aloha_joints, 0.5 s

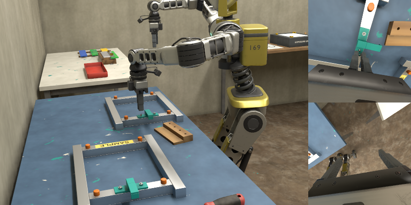R joints -25 116 29 98 113 -87 20, 403 -405 228, 0 0 -100, 0 -100 0, 110. L joints 91 61 -99 110 -92 82 67, 415 274 73, 0 0 -100, -32 95 0, 9. Torso joints 419. Base. Camera 221 1638 533, 10 -95 -31, -100 -9 -5
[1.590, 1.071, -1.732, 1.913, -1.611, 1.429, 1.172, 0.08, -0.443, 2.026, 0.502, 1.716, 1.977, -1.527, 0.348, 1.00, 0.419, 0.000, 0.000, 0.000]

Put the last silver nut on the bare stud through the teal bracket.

[1.553, 1.064, -1.746, 1.902, -1.642, 1.391, 1.173, 0.00, -0.443, 2.026, 0.502, 1.716, 1.977, -1.527, 0.348, 1.00, 0.419, 0.000, 0.000, 0.000]
